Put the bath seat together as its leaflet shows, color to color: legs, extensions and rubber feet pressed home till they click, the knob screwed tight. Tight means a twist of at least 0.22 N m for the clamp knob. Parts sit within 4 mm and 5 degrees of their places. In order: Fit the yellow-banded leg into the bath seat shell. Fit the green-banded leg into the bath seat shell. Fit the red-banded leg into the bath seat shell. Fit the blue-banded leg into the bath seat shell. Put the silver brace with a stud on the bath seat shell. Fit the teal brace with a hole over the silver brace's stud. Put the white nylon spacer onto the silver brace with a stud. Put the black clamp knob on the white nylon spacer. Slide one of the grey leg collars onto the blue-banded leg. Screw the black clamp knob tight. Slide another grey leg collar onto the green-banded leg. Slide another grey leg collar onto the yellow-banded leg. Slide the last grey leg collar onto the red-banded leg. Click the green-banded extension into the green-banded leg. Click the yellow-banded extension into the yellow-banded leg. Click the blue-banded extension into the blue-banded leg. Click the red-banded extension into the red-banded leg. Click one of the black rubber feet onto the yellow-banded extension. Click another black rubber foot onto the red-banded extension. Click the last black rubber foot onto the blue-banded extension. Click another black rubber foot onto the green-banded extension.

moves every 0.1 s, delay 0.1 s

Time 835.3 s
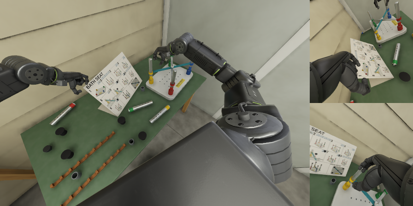C556 R511593394474596510441476577037t513515605i520564606m506564605r491534555l482533550e590574323 L420593337503600498480499402023t513486591i513435591m505464562r492466556l482467550e389541244

hold
hold
hold
hold
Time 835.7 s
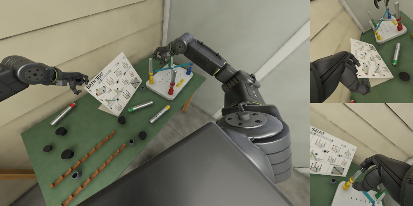C556 R511594394474596509441476577037t513515605i520564606m506564605r491534555l482533550e590574323 L420593337503600498480499402023t513486591i513435591m505464562r492466556l482467550e389542244

hold
Lt500500502i500499503m500500502
Lt501505508i501492510m499498514
Lt502514513i503483513m499488531
Lt502521511i503479509m499462539
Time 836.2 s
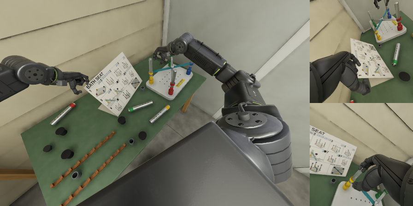C556 R511593394474596509441476577037t513515605i520564606m506564605r491534555l482533550e590574323 L420593337503600498480499402034t514491599i514426602m504462577r492466556l482467550e389542244

Lt501519505i505485503m501451528
Lt498511500i505494500m501461512
Lt498505499i503498500m501478501
Lt498502499
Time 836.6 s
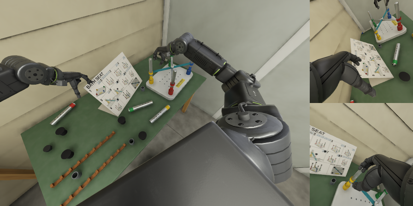C556 R511593394474596510441476577037t513515605i520564606m506564605r491534555l482533550e590574323 L420593337503600498480499402080t513510604i520412605m505412606r492466556l482467550e389542244

Lt499499500i500501500m500500499
L495504495500497500500t499493501i500506501m500508500
L487510490500492500500t500488501i500511500m500512500
L474521481500487500500t500485500i501509499m500513500
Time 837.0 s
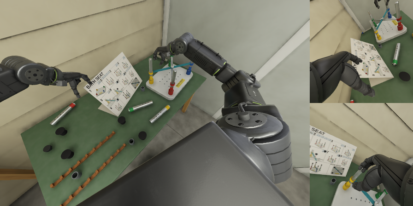C556 R511593394474596509441476577037t513515605i520564606m506564605r491534555l482533550e590574323 L419594336503600498482499402072t513504604i519419607m505418605r492466556l482467550e389542243

L462530474500483501500t500489500m500510500
L453538468500482501500t500495500m500505500
L449542465500481501500i500503500m500502500e488514466
L447543463500482501500m500501500
